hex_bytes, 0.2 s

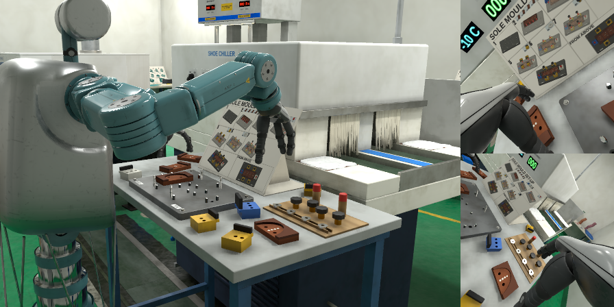R 99 227 978, 0 100 0, 60 0 80, 96, tips 15 -12 123, 21 106 124, 4 106 125. L -198 361 1555, 0 100 -1, -71 -1 -71, 96, tips 15 23 117, 21 -117 118, 4 -117 119. Base. Camera 442, 0 23 97, 100 -1 0

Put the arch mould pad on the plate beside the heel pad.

80080080080080080000080080080080080080080080080067C6C482681B80977A000800800800800800800800800800800800800
